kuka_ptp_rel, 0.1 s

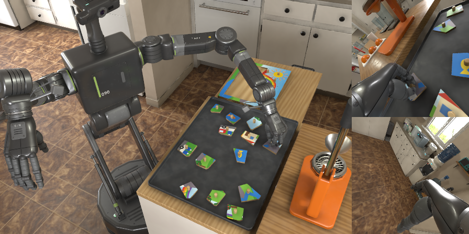R joints 124 46 -80 74 -106 104 -136, 531 -349 460, 0 0 -100, 92 -39 0, 96, tips 15 -12 123, 21 106 124, 4 106 125, -13 107 122, -28 104 102. L joints 92 70 -110 77 91 -33 5, 542 486 31, 0 0 -100, -100 8 0, 5, tips 15 -36 125, 24 -55 126, 6 -58 126, -10 -40 66, -22 -39 60. Torso joints 297. Base. Camera 1195 -278 1102, -66 32 -68, 51 86 -8

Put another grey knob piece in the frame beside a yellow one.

L: PTP_REL {A1 0.32, A2 0.15, A3 0.13, A4 0.18, A5 -0.06, A6 -0.42, A7 0.03}
L: GRIP(0.0)
L: SET_ring({ring_x 0.0, ring_y 0.0, ring_z -1.0})
L: SET_little({little_x 0.5, little_y 0.0, little_z -1.0})
